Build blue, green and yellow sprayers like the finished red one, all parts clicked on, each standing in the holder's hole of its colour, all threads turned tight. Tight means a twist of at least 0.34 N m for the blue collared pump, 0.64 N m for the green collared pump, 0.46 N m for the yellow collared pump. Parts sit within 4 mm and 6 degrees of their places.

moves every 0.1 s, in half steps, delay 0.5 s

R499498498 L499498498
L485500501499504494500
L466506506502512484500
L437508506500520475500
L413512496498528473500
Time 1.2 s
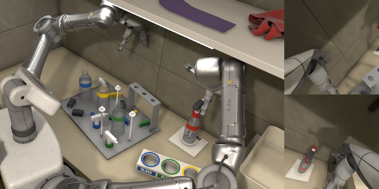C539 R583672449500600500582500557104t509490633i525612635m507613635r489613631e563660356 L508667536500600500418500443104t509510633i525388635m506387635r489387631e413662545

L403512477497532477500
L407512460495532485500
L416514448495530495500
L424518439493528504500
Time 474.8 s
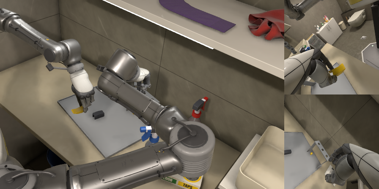C539 R512674462514599500541494591042t514522634i526580636m506580636r489543571e541631362 L462701471507600505440500580007t516466634i518434635m507451568r489453560e363630512

R434566555499458496500e467540554 L437464576496460499500t502479493
R441574552499458496500 L433466569494460499500t502479493
R446582547499460496500 L435472559495462497500t502479493
R456588541501462496500 L448476546499470498500t502479493
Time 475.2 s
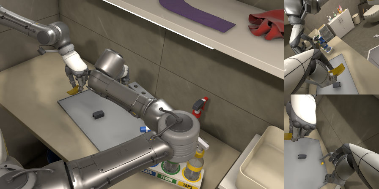C539 R495683476518598503508495600042t514522634i526580636m506580636r489543571e535636375 L452692490503600503420501560007t516466634i517434635m507451568r489453560e346624507

R465596535501466496500 L465486527498480500500t502479493
R480600526500472498500e468554530 L485494511t502479493
R490596518500476498500e475546519 L496498499t502479493
R496574509500482498500 L501498496502500500500t502479493
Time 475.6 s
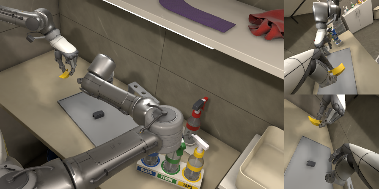C539 R481697489520598507476498597042t514522634i526580636m506580636r489543571e528643387 L439685507504600499406504533007t516466634i517433635m507451568r489453560e330620498

R500550502500490498500 Lt502479493
R500524498 Lt502479493
Lt502479493
Lt502479493
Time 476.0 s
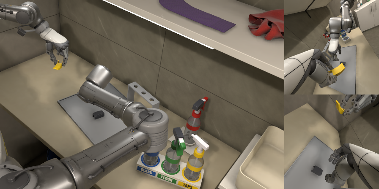C539 R473716497521597511453500588042t514522634i526580636m506580636r489543571e521653395 L431682514505600498402506518007t516466634i517433635m507451568r489453560e323618493

Lt502479493
Lt501479493
Lt501479493
Lt501479493
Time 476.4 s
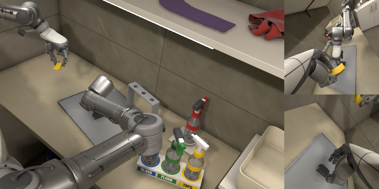C539 R473728499521597513445501584042t514522634i526580636m506580636r489543571e519659396 L431682514505600499402505518007t516466634i517433635m507451568r489453560e323618493

Lt501479493
Lt501479493
R501498496 L499498494t501479493
Lt501479493
Lt501479493
R499498496 Lt501479493
Lt501479493
R501506496500498500500 Lt501479493
R503520497 Lt501479493
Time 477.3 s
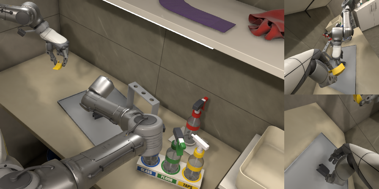C539 R473728499521597513445500584042t514522634i526580636m506580636r489543571e519659396 L431682514505600499402505518007t516466634i517433635m507451568r489453560e323618493

R502532499501498502500 Lt501479493
R502534500501498502500 Lt501479493
R504530499 Lt501479493
R502526499 Lt501479493
R502516499 Lt501479493
R500506498 Lt501479493
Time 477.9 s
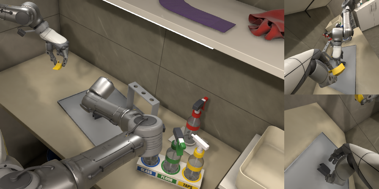C539 R473730499521597513445501583042t514522634i526580636m506580636r489543571e519661396 L431682514505600499402505518007t516466634i517433635m507451568r489453560e323618493

Lt501479493
Lt501479493
Rt501504500i500496500m500496500 Lt501479493
Rt501506500i500494500m500495500 Lt501479493
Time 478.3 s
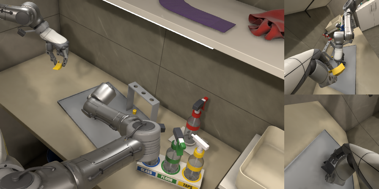C539 R474737499520597514444500583042t514522634i526580636m506580636r489543571e518666396 L431682514505600499402505518007t516466634i517433635m507451568r489453560e323618493

Ri500494500m500495500 Lt501479493
Rt501504500i500494500m500494500 Lt501479493
Rt501503500i500494500m500495500 Lt501479493
Rt501503500i500494500m500494500 Lt501479493
Rt501503500i500494500m500494500 Lt501479493
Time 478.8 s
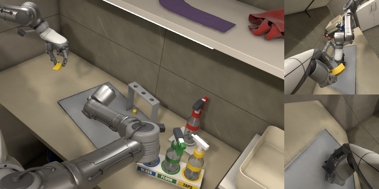C539 R474739499520597514444500583040t514523634i526579636m506579636r489543571e518667396 L431682514505600499402505518007t516466634i517433635m507451568r489453560e323618493

Rt501504501i500494500m500494500 Lt501479493
Rt500499500i500493499m500494499 Lt501479493
Rt500504499i499497499m500498499 Lt501479493
Rt501514496i498495498m500495497r500500498 Lt500479493
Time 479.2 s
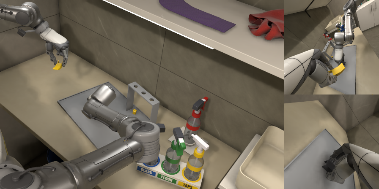C539 R474738499520597514444500583027t515529634i526571636m506572636r489543571e518667396 L431682514505600499402505518007t516466634i517433635m507451568r489453560e323618493

Rt502523493i498493497m500493496r500500497 Lt500479493
Rt502523493i498491497m500491496r500500497 Lt500479493
Rt502522493i499488496m499490496r500500497 Lt500479493
Rt502521493m499489496r500500497 Lt500479493
